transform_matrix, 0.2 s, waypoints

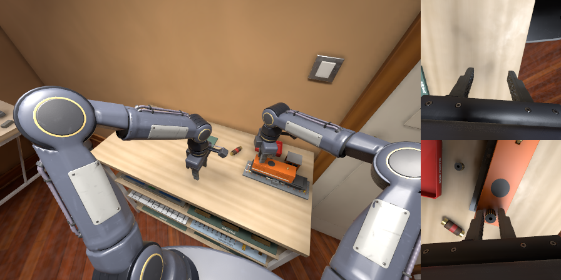R 536 -78 114, 0 0 -100, -97 -23 0, 23. L 410 151 116, 0 0 -100, -98 19 0, 57. Base. Camera 51 20 683, 67 17 -72, 25 -97 0
right matrix: 0.234 -0.972 -0.003 0.536 -0.972 -0.234 0.001 -0.078 -0.001 0.002 -1.000 0.114; gripper: 0.023
left matrix: -0.188 -0.982 0.001 0.410 -0.982 0.188 -0.001 0.151 0.001 -0.001 -1.000 0.116; gripper: 0.057
base: 0.000 0.000 0.000

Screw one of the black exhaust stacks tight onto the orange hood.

right matrix: 0.924 -0.384 -0.001 0.537 -0.384 -0.924 0.000 -0.078 -0.001 0.000 -1.000 0.114
left matrix: -0.174 -0.985 0.001 0.410 -0.985 0.174 -0.004 0.151 0.004 -0.002 -1.000 0.117
